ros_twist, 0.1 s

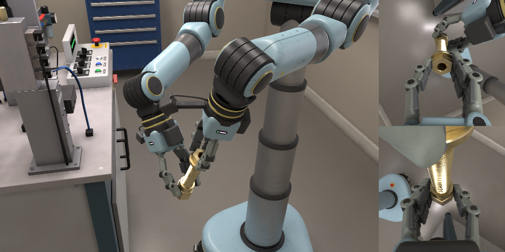R 570 -19 965, 10 52 -85, 98 -19 -1, 36. L 580 28 1075, -11 -37 -92, -79 -53 30, 32. Camera 1023 301 1471, -70 -48 -53, -56 83 0

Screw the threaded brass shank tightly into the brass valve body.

right_twist: {linear: {x: 0.000, y: 0.000, z: 0.000}, angular: {x: 0.00, y: 0.00, z: 0.00}}
right_gripper: {position: 0.000}
left_twist: {linear: {x: 0.000, y: 0.000, z: 0.000}, angular: {x: -0.14, y: -0.73, z: -1.81}}
left_gripper: {position: 0.000}
